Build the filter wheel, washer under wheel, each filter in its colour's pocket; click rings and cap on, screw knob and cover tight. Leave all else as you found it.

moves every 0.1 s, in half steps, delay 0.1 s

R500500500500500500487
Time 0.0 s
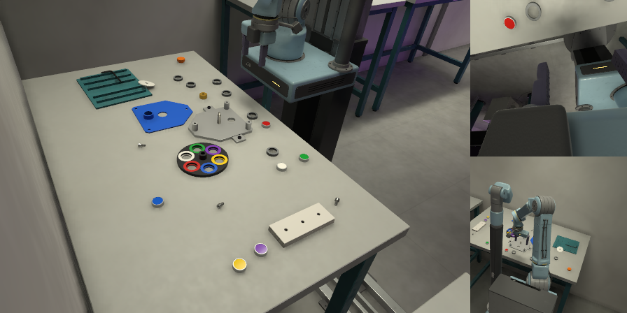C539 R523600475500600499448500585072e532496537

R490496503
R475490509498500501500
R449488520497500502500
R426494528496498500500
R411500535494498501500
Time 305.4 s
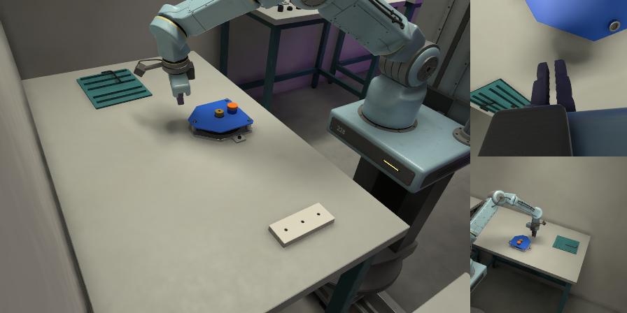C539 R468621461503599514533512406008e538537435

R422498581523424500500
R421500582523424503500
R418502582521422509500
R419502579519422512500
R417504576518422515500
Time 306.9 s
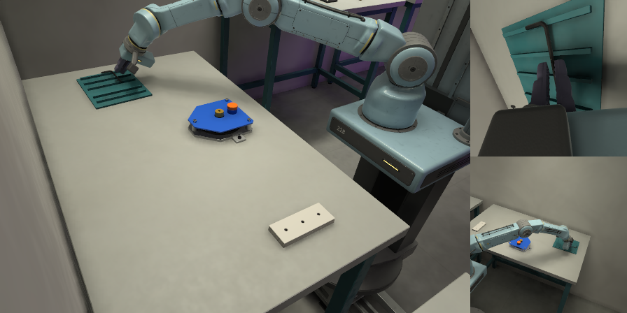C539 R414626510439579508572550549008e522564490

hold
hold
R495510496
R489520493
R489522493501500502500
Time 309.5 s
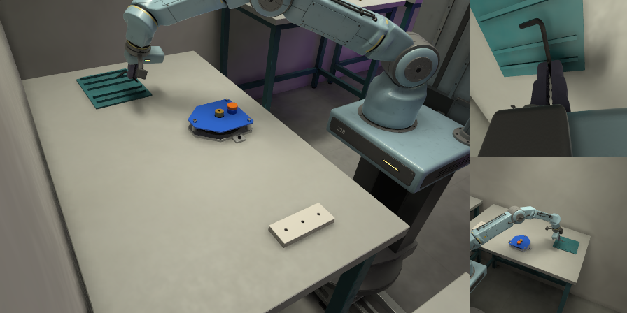C539 R432621488471593522582512556004e524550467

R578490423524498458500
R578490423525498460500
R576490424525498460500
R578490423526498462500
R578492423528498461500
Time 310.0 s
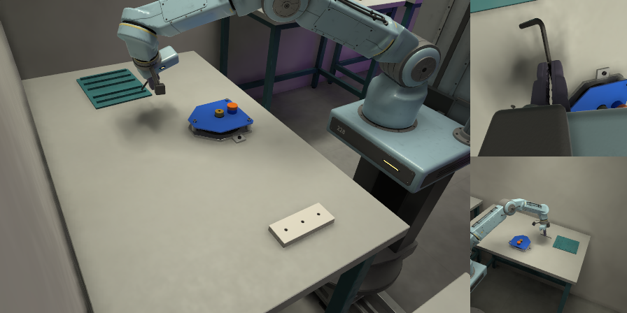C539 R453617468504590543578470555004e528547446

R578492423529498462500
R575496422529498462500
R575496422530498464500
R572498424530498464500
R568502429529498467500
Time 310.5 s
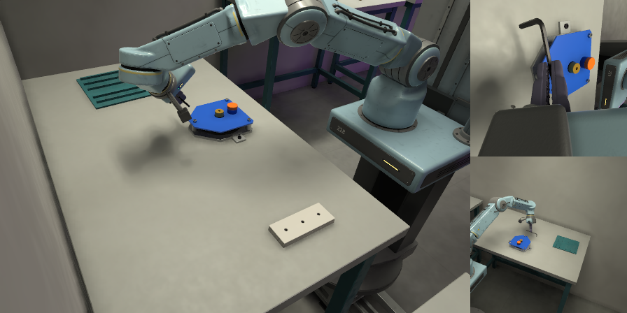C539 R474615447531570565560433544004e534553425

R560506436527500471500
R545508454519500480500
R526512473512500489500
R512508489506500494500
hold
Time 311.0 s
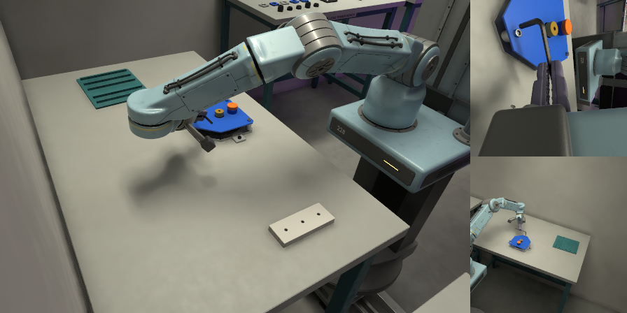C539 R487617433543547577543414528004e539562411

hold
hold
R500506500497500499500
R500510500
R500510500498500501500
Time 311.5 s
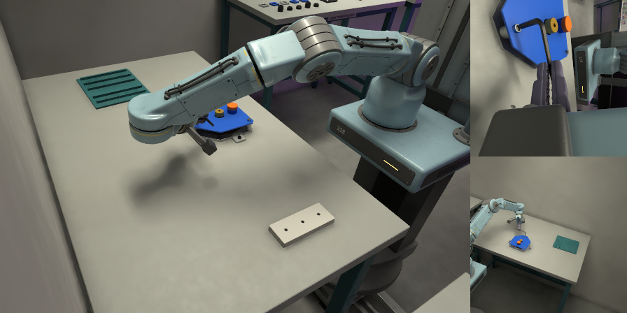C539 R488617432544546577542414528004e539563411

R500508500
hold
hold
hold
hold
R498502501500500500510
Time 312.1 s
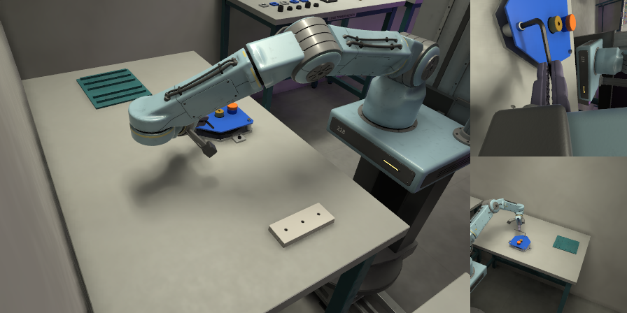C539 R488619432543547577543414529004e539564411

R498502501500500500508
hold
hold
R501500497
R498502497
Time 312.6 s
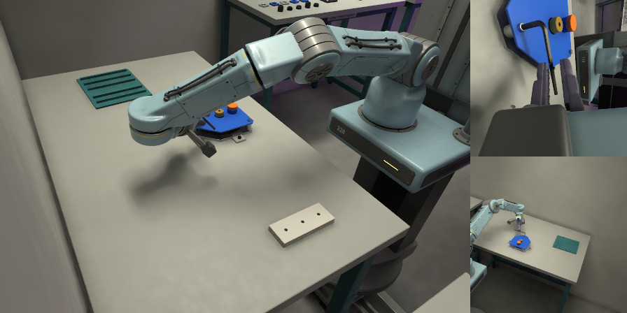C539 R487619433544547577543414529014e538564411

R494504494
R489496485
R487486477500498500500
R490482487494484501500e505472501
R494480501489468504500e521426500
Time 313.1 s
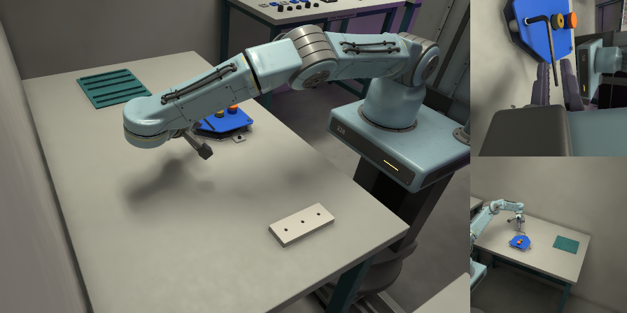C539 R485618429542547577542414530014e538567411

R497480506485460506500e533408502
R496488505481454504500
R494492506480448502500
R494494506478444501500
R495496503477440500500
